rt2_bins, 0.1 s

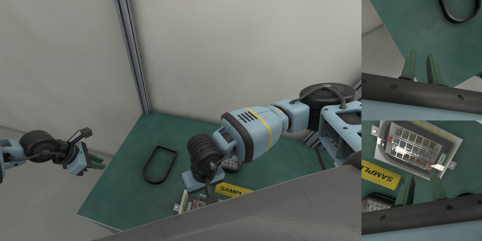R 262 -134 123, -14 -3 -99, -9 100 -1, 28. L 465 198 119, 14 -40 -91, -95 -33 -1, 20. Base. Head -15 46. Camera 110 -21 649, 67 -18 -72, -26 -97 0

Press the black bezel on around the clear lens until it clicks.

0 133 130 129 129 127 101 190 128 128 128 128 128 128 209 128 128 128 128 128
